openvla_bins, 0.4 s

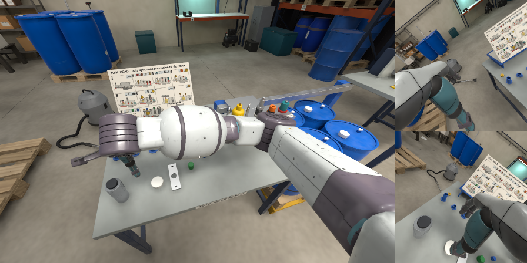R -233 106 544, 1 73 68, -41 -62 67, 90, tips 22 3 153, 33 113 154, 9 113 154. L -648 -31 340, 0 72 70, 25 67 -69, 119, tips 21 14 152, 30 -130 154, 6 -130 154. Base. Head -14 44. Camera 647, 0 -72 -69

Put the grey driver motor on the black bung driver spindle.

73 162 113 129 124 125 194 128 128 128 128 128 128 128 128 128 128 128 128 128 128 128 255 128 128 128 128 128 128 128 128 128 128 128 128 128 128
